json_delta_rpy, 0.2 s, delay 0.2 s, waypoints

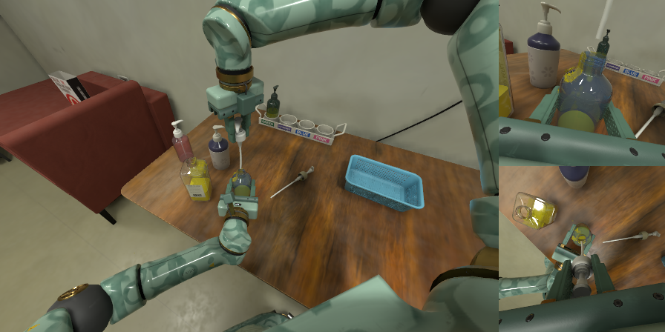R 510 -124 279, -1 0 -100, 29 -96 0, 29. L 514 -128 72, 90 -41 -13, -42 -91 -2, 62. Base. Head -20 48. Camera 167 -27 556, 63 -23 -74, -34 -94 0

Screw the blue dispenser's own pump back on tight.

{"right": {"position": {"x": -0.2, "y": 0.1, "z": -1.2}, "rotation": {"roll": -0.1, "pitch": 0.2, "yaw": -0.2}, "grip": 0.21}, "left": {"position": {"x": -0.2, "y": -0.1, "z": -0.1}, "rotation": {"roll": 0.0, "pitch": 0.0, "yaw": -0.1}, "grip": 0.52}, "base": {"forward": -0.4, "left": -0.2, "turn_left": 0.0}, "head": {"pan": 0.2, "tilt": 0.0}}
